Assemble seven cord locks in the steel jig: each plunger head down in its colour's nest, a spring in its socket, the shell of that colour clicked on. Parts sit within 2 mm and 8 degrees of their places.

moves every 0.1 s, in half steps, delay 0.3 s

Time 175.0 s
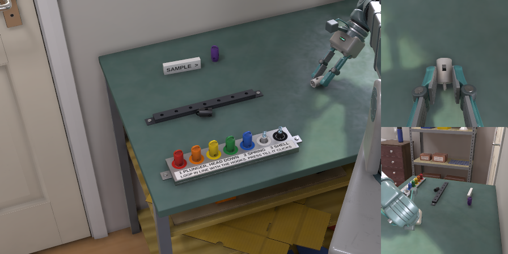C542 R572761585441571462446500584021e602712583

R474442467508502475500
R456420443512504458500
R441408424517506443500
R433410412521508435500
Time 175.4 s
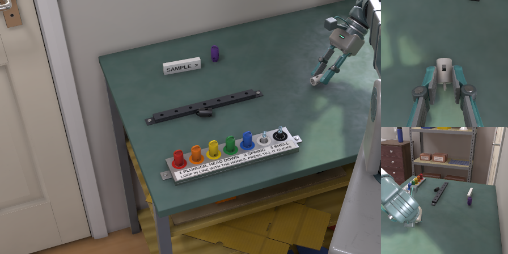C542 R571757584443573463447501585021e601710582

R428420406524510432500
R428444406525510431500
R427466405527510433500
R427486405528510431500
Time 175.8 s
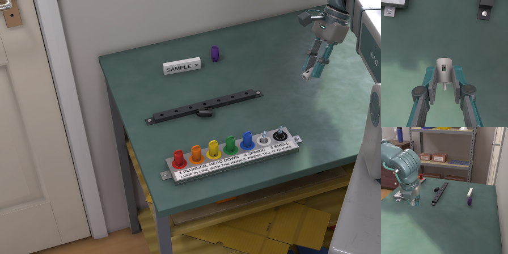C542 R562743572468590472451509587021e584690566

R427496405529510433500
R428506406531510434500
R428514406531510434500
R428522406534510435500
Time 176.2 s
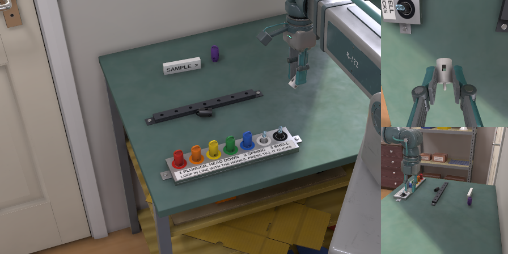C542 R549738556505599487461513591021e557678542

R426530408534510435500
R430532412535510439500
R438532421533508446500
R454524440525506458500
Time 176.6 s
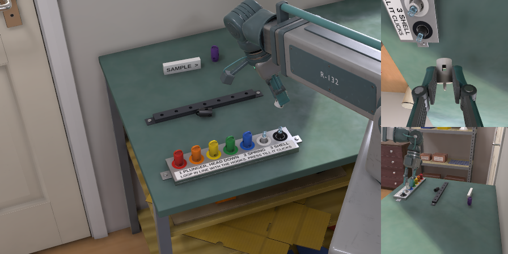C542 R538740540541591504470510595021e532682521

R472516461515504474500
R486510480507504486500
hold
R497502497
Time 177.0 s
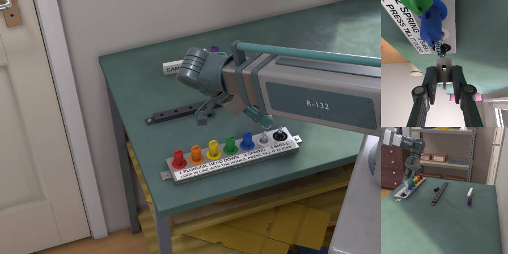C542 R528745528566573516476501597021e510695505

R499500498500500500500
R500500500
hold
R500506500500496500500
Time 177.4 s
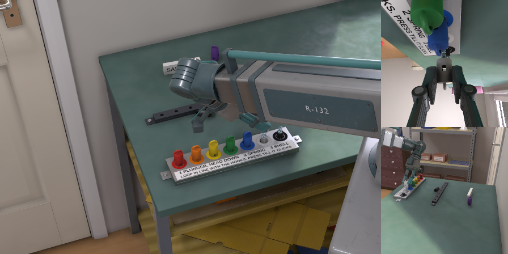C542 R527746526569570516477500597021e506698502

R500514500500492500500
R500524500500492500500
R500532500500494500500
R500534500
R500532500
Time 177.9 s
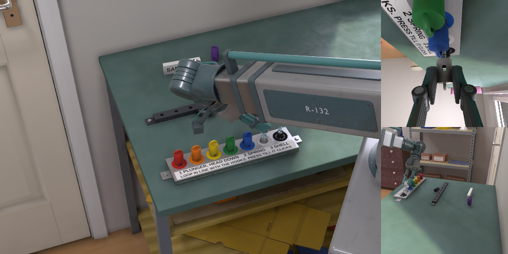C542 R527747526569570518475500597021e506698502

R500524500
R500518500
R500512500
hold
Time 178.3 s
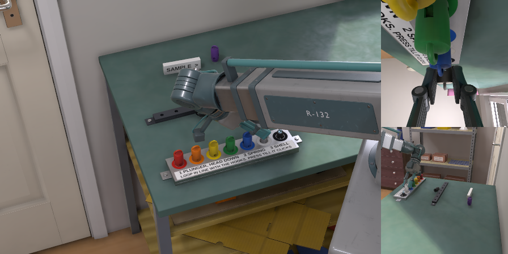C542 R527752526568570520473500596021e506703501

hold
R500502500
hold
hold
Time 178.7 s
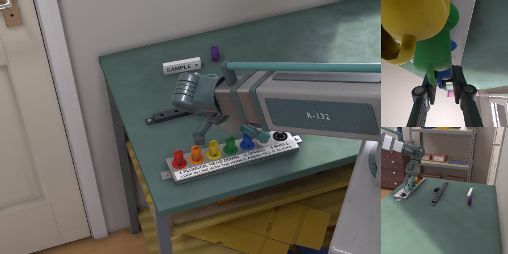C542 R527754526568570520473500596021e506705501

R500502500500500500510
R500502500500500500508
hold
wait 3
R500496500
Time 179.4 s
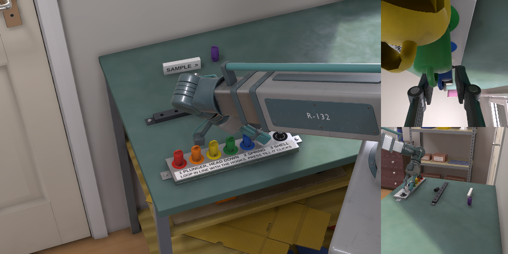C542 R527754526568570520473500596029e506705501

R500490500
R497474503501502502500
R495454507504506505500
R484438519515518514500
R470430536525536526500
R455438552538554538500
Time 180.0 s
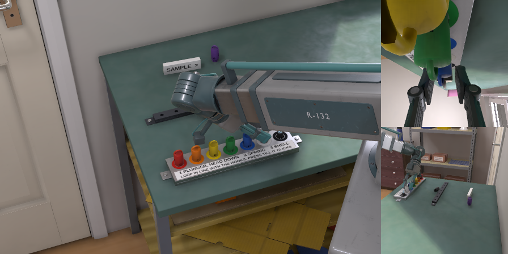C542 R527753526568570520473500596029e506704501

R444458564543568547500
R439476570546578550500
R436488573541586551500
R435496574539590551500
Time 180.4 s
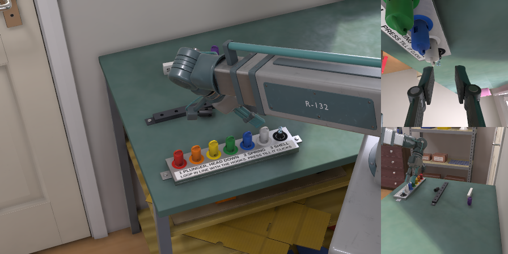C542 R523743531562576517490486599029e506692506

R435498574534592550500
R435500574530594548500
R435500574525598547500
R435504574519600547500
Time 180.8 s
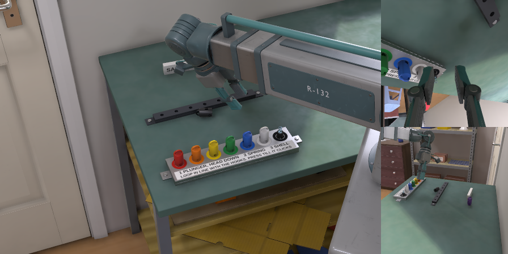C542 R512739543545588512541468585029e504685519

R435506574512600545500
R438506572507598542500
R439508568504594539500
R452506557500578531500
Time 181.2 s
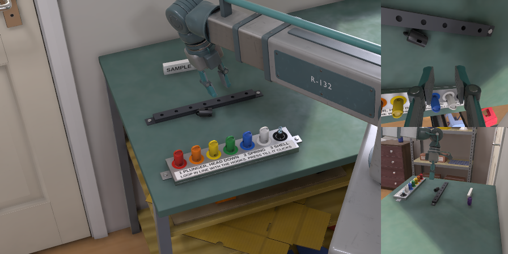C542 R502740555525597507585474545029e504681532

R466506540498554523500
R481502521498532513500
R492502509
R497500503
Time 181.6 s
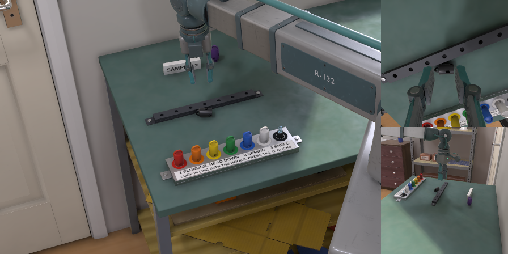C542 R492741566506600501600494494029e504681545

hold
hold
B499499501
B494495506
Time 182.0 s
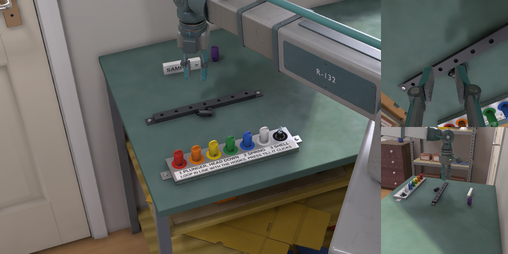C542 R489741569500600500598500480029e504681549

B485487516
B474477528
B464470538
B456466545
B451464550
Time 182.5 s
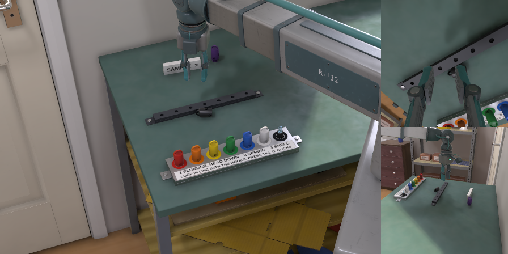C542 R490741567500600500598500482029e505681548

B449464551
B450467549
B454473544
B461480537
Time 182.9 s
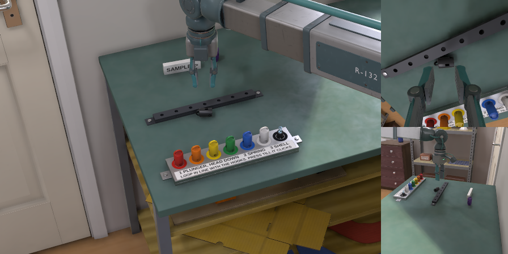C542 R495741560500600500600500495029e513681542

B471486527
B484492515
hold
hold
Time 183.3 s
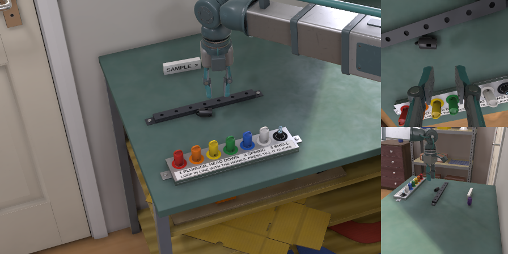C542 R504741550500600500600500508029e523681534

hold
hold
hold
hold
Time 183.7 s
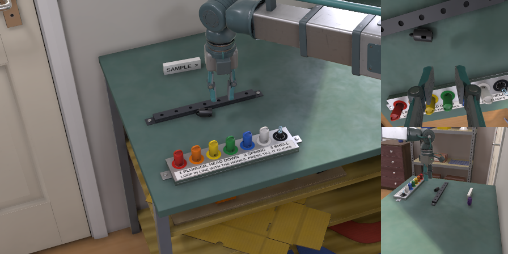C542 R505741547500600500599500511029e525681533

R497500500500506500497
R494500502500518500500
R485500507500544500500
R474500512500570500500
R465500517500592500500
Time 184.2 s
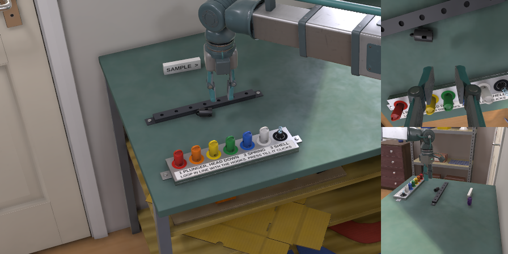C542 R505741548500600500599500510029e525681533

R460502518500608500500
R459510519500616500500
R457518521501618502500
R456530519501620502500
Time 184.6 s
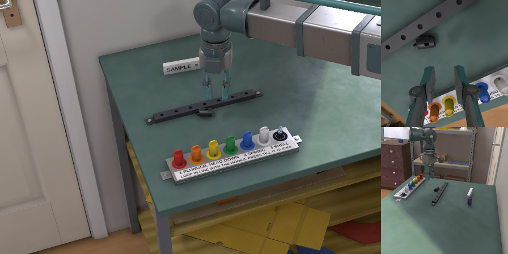C542 R502741549500600500598500478026e521681535

R456540519501618502500
R459546519500614500500
R463544518500602500500
R472532513500578500500
